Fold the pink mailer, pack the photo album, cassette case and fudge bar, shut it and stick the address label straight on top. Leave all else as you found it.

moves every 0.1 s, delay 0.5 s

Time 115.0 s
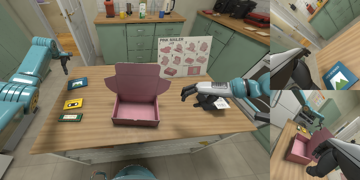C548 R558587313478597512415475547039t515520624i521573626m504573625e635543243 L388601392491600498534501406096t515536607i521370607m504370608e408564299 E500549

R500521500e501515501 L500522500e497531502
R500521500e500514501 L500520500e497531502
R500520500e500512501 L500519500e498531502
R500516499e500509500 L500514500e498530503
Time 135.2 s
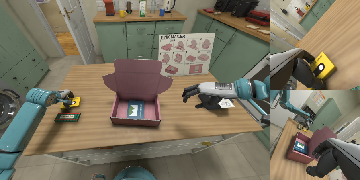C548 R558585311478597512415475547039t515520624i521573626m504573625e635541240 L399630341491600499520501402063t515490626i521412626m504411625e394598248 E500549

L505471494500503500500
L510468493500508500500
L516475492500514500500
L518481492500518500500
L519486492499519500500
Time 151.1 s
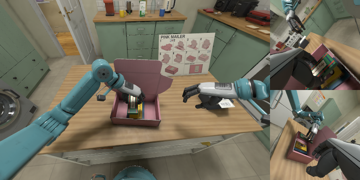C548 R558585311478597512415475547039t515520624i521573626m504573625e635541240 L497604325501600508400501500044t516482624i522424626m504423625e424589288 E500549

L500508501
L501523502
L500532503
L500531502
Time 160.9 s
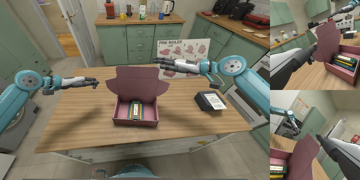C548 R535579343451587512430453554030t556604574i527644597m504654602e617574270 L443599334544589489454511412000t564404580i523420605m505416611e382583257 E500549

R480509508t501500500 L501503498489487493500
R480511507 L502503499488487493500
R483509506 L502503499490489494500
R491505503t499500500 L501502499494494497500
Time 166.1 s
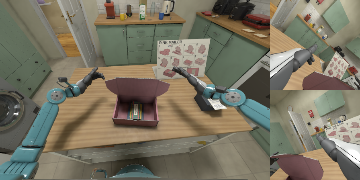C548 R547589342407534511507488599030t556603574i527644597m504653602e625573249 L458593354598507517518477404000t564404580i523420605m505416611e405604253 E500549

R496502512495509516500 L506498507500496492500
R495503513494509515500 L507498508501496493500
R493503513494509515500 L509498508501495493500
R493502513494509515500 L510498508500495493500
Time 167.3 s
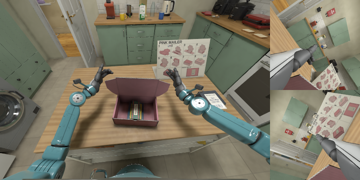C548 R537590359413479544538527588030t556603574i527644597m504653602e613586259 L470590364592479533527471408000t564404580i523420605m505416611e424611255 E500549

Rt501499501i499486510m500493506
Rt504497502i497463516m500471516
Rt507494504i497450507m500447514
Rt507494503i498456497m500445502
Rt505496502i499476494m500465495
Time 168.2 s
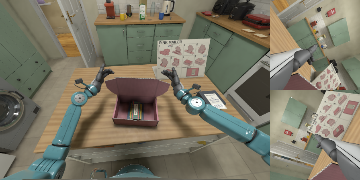C548 R536590359413478544538528588000t560601576i524606613m504621618e612587261 L470590364592479533527471408000t564404580i523420605m505416611e424611255 E500549

Le477493503
Le464487506
L500500500e461483509
Le464482510
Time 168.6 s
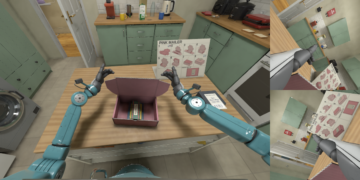C548 R536590359413478544538528588000t564596579i523581605m504585612e612587261 L470590364592479533527471408000t564404580i523420605m505416611e424610255 E500549

L500500500e470482510
Le477483509
Le482486508
Le487489506
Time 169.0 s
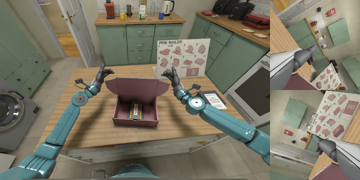C548 R536590359413478544538528588000t564595580i523581605m504584611e612587261 L471590364592479534527471408000t564404580i523420605m505416611e416608256 E500549

Le491492505
L500500500
Le495495503
hold
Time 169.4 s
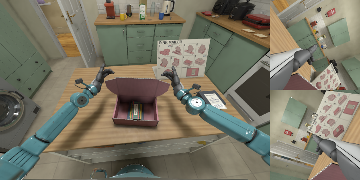C548 R536590359413478544538528588000t564595580i523581605m504584611e612587261 L471590364592479534527472408000t564404580i523420605m505416611e403601260 E500549

R499500500 L501500499e497497502
R491500496500501500500 L509501494e504505497
R483500491500502500500 L517500489500499499500e515515490
R479500486500504500500 L520500483500495499500e529527478
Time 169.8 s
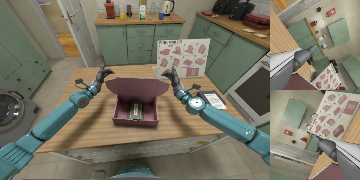C548 R536590359413478544538528588000t564595580i523581605m504584611e612587261 L471590364592479533527471408000t564404580i523420605m505416611e399597262 E500549

R481501483500508500500 L517500480500492500500e540532468
R481501479500509500500 L515501477500491500500e544531463
R475501477500508501500 L520501476500491499500e549527464
R477502481500507502500 L518503480500492498500e545521468
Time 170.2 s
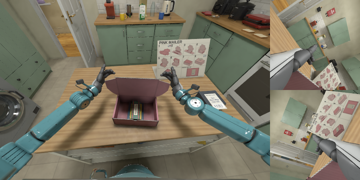C548 R533590358414478545539528588000t564595580i523581605m504584611e612587262 L473590362592479534527472408000t564404580i523420605m505416611e398597262 E500549

R478501485500505502500 L519502484500495498500e537513476
R476500492500504501500 L522500490500496499500e535509485
R475498497501503501500 L523498494500497499500
R483501492 L516501490500498499500
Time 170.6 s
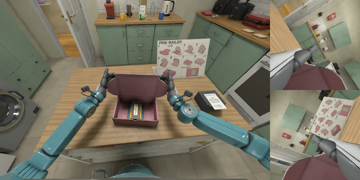C548 R528590352418480553547528584000t564595580i523581605m504584611e610588262 L478590355589480541535472411000t564404580i523420605m505416611e411608251 E500549

R492505483i501498499 L507505482
R495508477 L503508477
R496509477 L502510477m499502500
R496510478i500500501 L502510477
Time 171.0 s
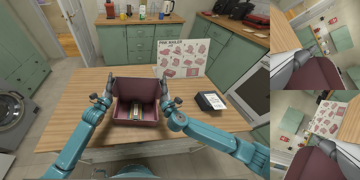C548 R518590346423479560554528579000t564595580i523582605m504584611e603595262 L486590348584479550543471414000t564404580i523419605m505416611e426614241 E500549

R496510477m500498499 L502511477
R496511477 L502512477m498502500
R496513478 L502513478
R496514479 L502514479m498503500
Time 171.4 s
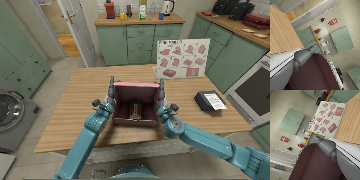C548 R515592340423479561555527579000t564595580i524580604m505585611e600598259 L488592341584479551545472415000t564404580i523420605m506414611e432615234 E500549

R496515480 L502516480
R496517481m498499501 L502518481
R496519483 L502520483
R495520484 L502520484m499502499
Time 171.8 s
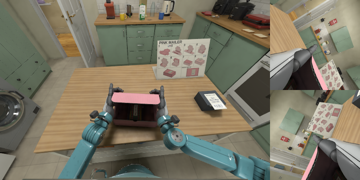C548 R515596330423479561555527579000t564595580i524580605m506584610e601600253 L488596332584479551545472415000t564404580i523420605m505415611e431614223 E500549

R496516488m499498500 L502516488
R501494504 L499495504
R510473520499497502500m499497500 L493473521500503499500
R528468523499492501500 L476468526500509499500m500501501
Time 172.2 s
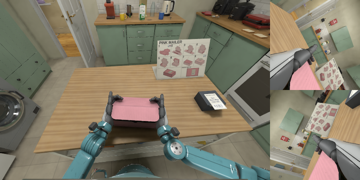C548 R514603322423479561555527579000t564595580i524580605m505585611e601602247 L487603324584479551545472415000t564404580i523420605m505416611e431612214 E500549

R544475515500487500500m501500500 L459475520500514499500m501499501
R550476506500486500500m501501500 L450476512500514500500
R550473501500487500500 L450473507500512500500
R549470498500489501500m500501500 L452470505500510500500m500499500
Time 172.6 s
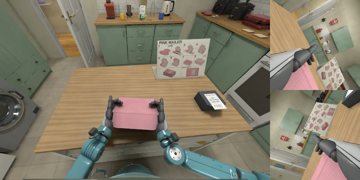C548 R514606320423479560555527579000t564595580i524580605m504584611e600602244 L487606322584479551545472415000t564404580i523420605m504417610e430611211 E500549

R544470497500492500500 L456470504500508500500
R526480498500495500500 L472479502500505500500
hold
R501499501
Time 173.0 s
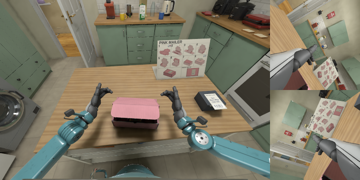C548 R532592326414479546540528587000t564595580i524580605m505583611e619585246 L470592330591479535528472408000t564404580i523420605m505417611e400604228 E500549

hold
hold
hold
hold
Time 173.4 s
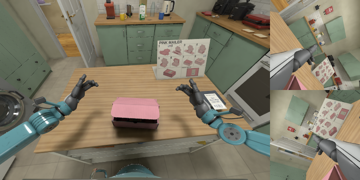C548 R546583325409479537530529591000t564595580i524580605m505584611e631562242 L455582331594479525519471406000t564404580i523420605m505416611e376582236 E500549

L500501500
hold
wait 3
L499501502500500501500
L499503506501499503500
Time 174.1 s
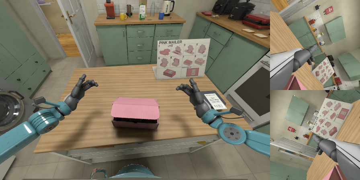C548 R546583325410479537530529591000t564595580i524580605m505584611e631562242 L455583331594478526519471406000t564404580i523420605m505416611e376581236 E500549

L498505510502497506500
L498507514502496509500
L498509517503496511500
L498511521503496514500e507508513
L499512523502496516500e508509515
L501513525502497518500e509509518
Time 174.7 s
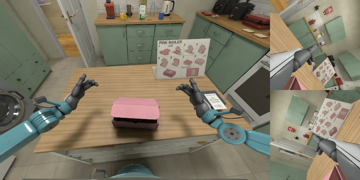C548 R546583325410479537531529591000t564595580i524580605m505584611e631562242 L455583332595480526520472406000t564404580i523420605m505416611e376581237 E500549

L503514526502499521500e511508521
L505515526502501523500e512508524
L508515525502504525500e513506527
L510514523502507526500e514505530
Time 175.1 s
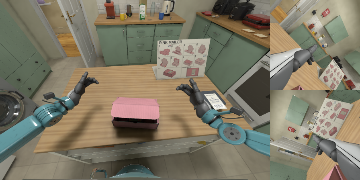C548 R546583325410479537531529591000t564595580i524580605m505584611e631562242 L454588341595497531530481407000t564404580i523420605m505416611e378584240 E500549

L514511520502511527500e515502532
L518510517502514527500e516499534
L520505514503518528500e517495536
L522502509504523528500e518492537
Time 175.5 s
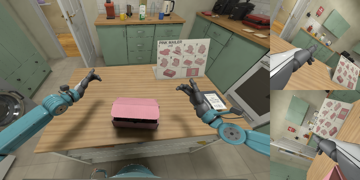C548 R546583325410479537531529591000t564595580i524580605m505584611e631562242 L456596351592524532534494406000t564404580i523420605m505416611e383587250 E500549

L521498505505526527500e517489536
L514497502506528525500e515486532
L505498501507528523500e512485527
L498498500508528521500e509485522
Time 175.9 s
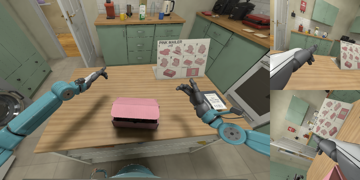C548 R546583325410479537531529591000t564595580i524580605m505584611e631562242 L462601359580557518517507402000t564404580i523420605m505416611e389588263 E500549

L496496499508528518500
L495493499508528516500
L496491498509528514500
L496489497509528511500
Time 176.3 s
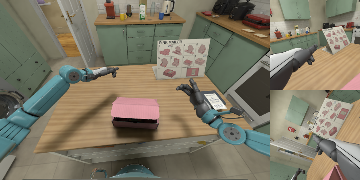C548 R546583325410479537531529591000t564595580i524580605m505584611e631562242 L468602360556583497475513404000t564404580i523420605m505416611e396584278 E500549

L496488497508527509500
L497487498508526507500
L497487498508524505500
L498488498507521504500
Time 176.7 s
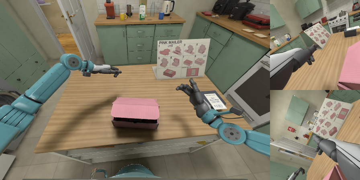C548 R546583325410479537531529591000t564595580i524580605m505584611e631562242 L466601359530595490436512424000t564404580i523420605m505416611e399577286 E500549

L498488498506518503500
L499490498505516502500
L499492499504513501500
L499494499503509500500
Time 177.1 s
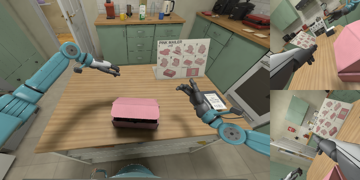C548 R546583325410479537531529591000t564595580i524580605m505584611e631562242 L464596358516598493413511452000t564404580i523420605m505416611e402571292 E500549

L500495499502505500500
L500498500501502500500
hold
hold
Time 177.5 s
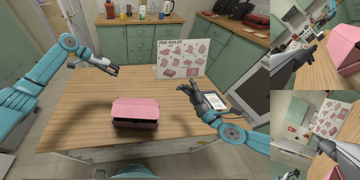C548 R546583325410479537531529591000t564595580i524580605m505584611e631562242 L463591358510599499402510482000t564404580i523420605m505416611e405567296 E500549

hold
Lt503503502i500499503
Lt512525516i499493512m500496504
Lt504556534i499484518m500490509
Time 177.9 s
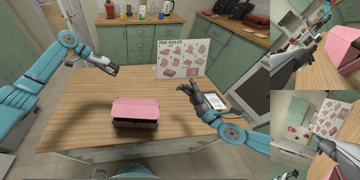C548 R546583325410479537530529591000t564595580i524580605m505584611e631562242 L463589358511599501401511489000t564404580i523420605m505416611e406566297 E500549

Lt474582541i498479514m500484511
Lt447581527i499485506m500486509
Lt452551511
Lt473529498i500498500m500494502
Lt491513497
Lt492506498
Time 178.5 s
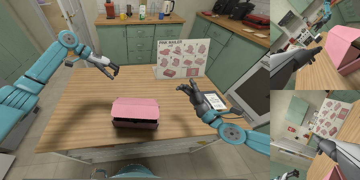C548 R546583325410479537530529591000t564595580i524580605m505584611e631562242 L463589358511599501401511489003t574428597i522410618m504411616e406566297 E500549

hold
R499500500
R496499499501498499500
R490497498502495497500
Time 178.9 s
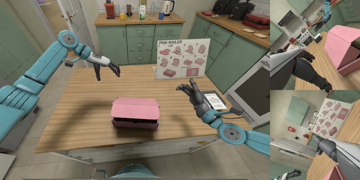C548 R546583325410479537531529591000t564595580i524580605m505584611e631562242 L463590358511599501401511489096t523506625i521394624m504396625e406566297 E500549

R484496497503492495500
R477494496504489493500
R473493494506486490500
R470493491507483487500
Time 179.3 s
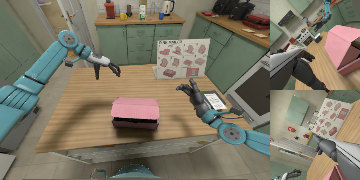C548 R546583325410479537531529591000t564595580i524580605m505584611e631562242 L463590358511599501401511489096t515512623i521394624m504394625e406566297 E500549

R469494488509481485500e494510510
R469495487511480483500e492512510
R471497486512480480500e492513512
R475499486514480477500e491511515
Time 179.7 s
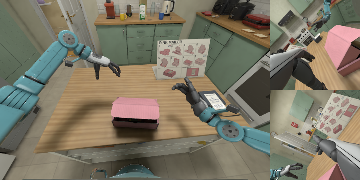C548 R540581323405483526522523595000t564595580i524580605m505584611e630564243 L463589358511599501401511489096t515512623i521394624m504394625e406566297 E500549

R479500484516479476500e491511516
R487503488516481475500e490511517
R494505491516483474500e489510518
R500506495517484473500e489509518
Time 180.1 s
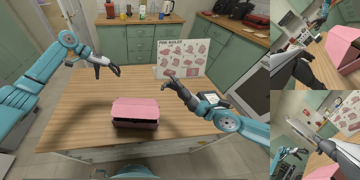C548 R526579318400503499499508600000t564595580i524580605m505584611e628568248 L463589358511599501401511489096t515512623i521394624m504394625e406566297 E500549

R506507498516486472500e488507519
R512505502515488473500e488506519
R516503504514490474500e488505518
R519502506512492476500e488504517
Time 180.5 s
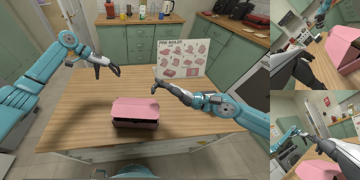C548 R518581312409534478474493596000t564595580i524580605m505584611e624573254 L463590358511599501401511489096t515512623i521394624m504394625e406566297 E500549

R520500507510494478500e489503516
R520498507509496480500e490502515
R519496506507497483500e491501514
R517496505505497486500e492500512
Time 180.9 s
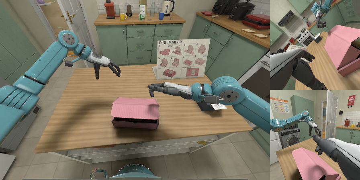C548 R520585310435571473450487586000t564595580i524580605m505584611e620576262 L463589358511599501401511489096t515512623i521394624m504394625e406566297 E500549

R514496504504498489500e494499509
R509497503503499492500e495499506
R505499502502500495500e497500504
R502500501
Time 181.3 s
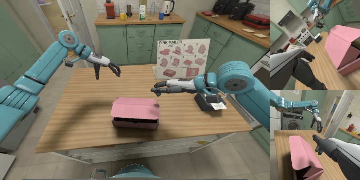C548 R531586313469593483437493577000t564595580i524580605m505584611e615577268 L463590358511599501401511489096t515512623i521394624m504394625e406566297 E500549

hold
hold
hold
Rt502498501i499501502
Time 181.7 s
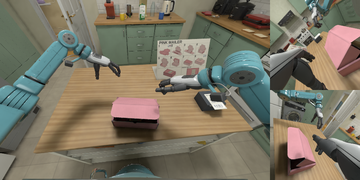C548 R537584315484598488434499575000t564595580i524580605m505584611e613577272 L463589358511599501401511489096t515512623i521394624m504394625e406566297 E500549

Rt512478514i499506511m500503503
Rt506447533i498516518m500510509
Rt478420541i498518515m499515511
Rt443415528i499514507m499514509
Rt447444512
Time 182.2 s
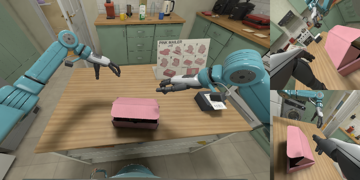C548 R538584315487599489434500575000t564595580i524580605m505584611e612577273 L463589358511599501401511489096t515512623i521394624m504394625e406566297 E500549

Rt471471499i500504500m500507503
Rt491489497i500503499
Rt494495498m500503500
Rt495498499
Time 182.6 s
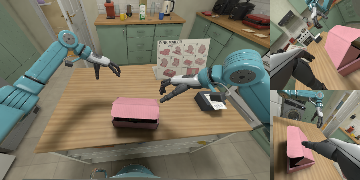C548 R538584315487599489434500575017t575561604i522593621m505591618e612577273 L463589358511599501401511489096t515512623i521394624m504394625e406566297 E500549

hold
hold
hold
hold
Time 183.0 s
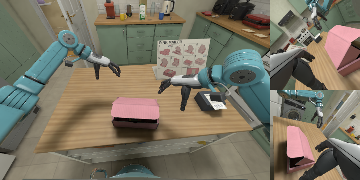C548 R538584315487598489434500575096t520490624i521605624m504606626e612577272 L463589358511599501401511489096t515512623i521394624m504394625e406566297 E500549

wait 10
R490501500498501499500t500502501i500498501m500497500 L517511498500503502500
R480503500497503498500t500504501i500496501m500496500 L534522496500505503500
R476504501497504497500 L543528496500506504500
R477504501497504497500t500501501i500496501m500497501 L543527496500506504500
R476504501497503498500t500503501 L543526496500506503500
R476504501497503498500t500508502i500495501m500497500 L542527496500506503500
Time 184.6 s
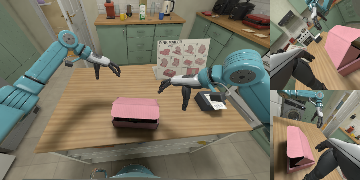C548 R538584315487598489434500575096t515488623i521606624m504607625e612577273 L463589358511599501401511489096t515512623i521394624m504394625e406566297 E500549

R476504501497504498500t500503500i500498500m500500499 L539529495501506503500
R476504501497504498500t500509502i500494501m500497500 L534530495501505503500
R476504501497504498500t500498499i500500499 L525529495500503502500
R476503501497503498500t500501500i500499500e479495515 L517527495
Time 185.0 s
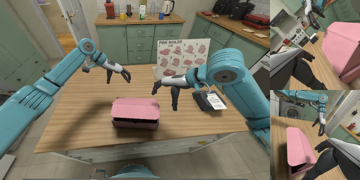C548 R529586315490598485438506578096t515491624i521602625m504602625e604579281 L479600356505600500400505497096t515512623i521394624m504394625e416569300 E500549

R476504501497503497500t500511501i500493501m500495500e483489516 L511527495
R476504501497504497500t500500499i500497500e484487516 L509527495501501500500
R476504501496504498500t500499499i500498499m500496500e481491513 L508528495
R478504501497503499500t500496498m500498500 L507526496
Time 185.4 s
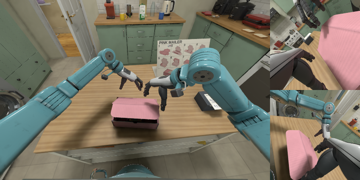C548 R519588316492598480442512581087t515497625i521597626m504600625e594579288 L495612354501600500400501505096t515512623i521394624m504394625e429572302 E500549

R486502500498502499500t500502500i500499500m500498500 L504516497
Rt500513501i500492501m500494500
Rt500501500i500501500m500499500 L500501499
Rm500501500
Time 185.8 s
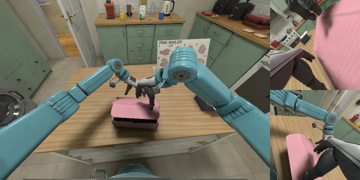C548 R509589316495597476447518583075t515504626i521591626m504595625e586576295 L500624352500600500400500507096t515512623i521394624m504394625e435576300 E500549

hold
R500505500501500500500t500496500m500502500
R500513499502501501500t500498500
R500519498503502502500i500501500m500502500
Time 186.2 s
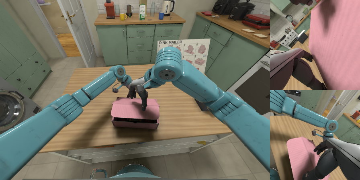C548 R503590316496596473450522584072t515504625i521590626m504591625e580575297 L502631351500600500400500507096t515512623i521394624m504394625e437579299 E500549

R501520497505502503500t500499500m500501500
R501520496509502505500i500501500m500501500
R501518494514501508500
R502516493516501509500
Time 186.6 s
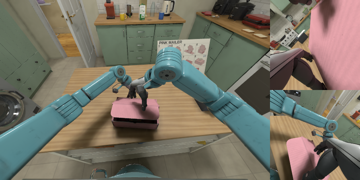C548 R503590316496596473450521584076t515502625i521593625m504592625e580575297 L502631351500600500400500507096t515512623i521394624m504394625e437579299 E500549

R502515494517500510500
R502515496517499510500i500499500
R502515497516497510500t500507501i500495501m500498500
R502515499516495510500t500516501i499490501m500494500
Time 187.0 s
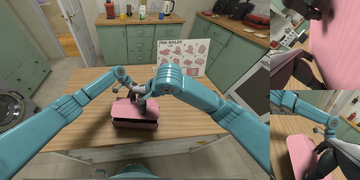C548 R503599315491598481452512587080t515500625i521594625m504594625e584581292 L502631351500600500400500507096t515512623i521394624m504394625e437579299 E500549

R502514501516493510500t501529499i499483500m500490499 Li501501500
R502513502515491509500t501528498i499485499m500491499
R502512504514489509500i500488499
R503512505512488509500t498508499m500496500
